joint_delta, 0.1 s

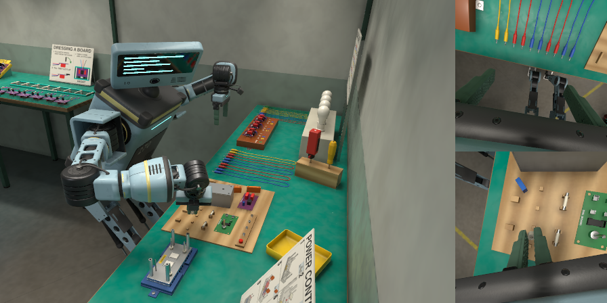R joints 123 67 -92 103 117 -88 -78, 450 -314 65, -22 38 -90, 91 40 -6, 11. L joints 141 51 -78 126 118 -104 80, 364 208 211, 1 1 -100, 0 -100 -1, 110. Torso joints 366. Base. Camera 828 -1160 732, -27 86 -43, 95 31 4

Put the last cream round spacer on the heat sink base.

R571531467495468446528489 L503499502498502498500500 T498 B500500500
